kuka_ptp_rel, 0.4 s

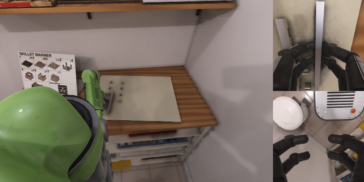R joints -5 -40 -9 136 147 105 62, 172 -190 768, 0 0 -100, 0 100 0, 34, tips 19 -25 130, 18 25 131, -18 25 131, -18 -25 130. L joints 54 3 52 51 129 135 20, 355 582 904, 0 0 -100, -58 82 0, 6, tips 18 11 145, 18 -11 145, -18 -11 146, -18 10 146. Torso joints 751. Base. Head 39 46. Camera 93 53 1599, 54 44 -72, 63 -77 0

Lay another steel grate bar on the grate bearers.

R: PTP_REL {A1 0.17, A2 -0.01, A3 -0.02, A4 -0.01, A5 0.05, A6 -0.07, A7 -0.14}
L: PTP_REL {A1 0.01, A2 -0.65, A3 4.33, A4 -1.14, A5 -3.41, A6 4.74, A7 -3.42}
L: GRIP(0.0)
L: SET_ring({ring_x 0.0, ring_y 0.4, ring_z 1.0})
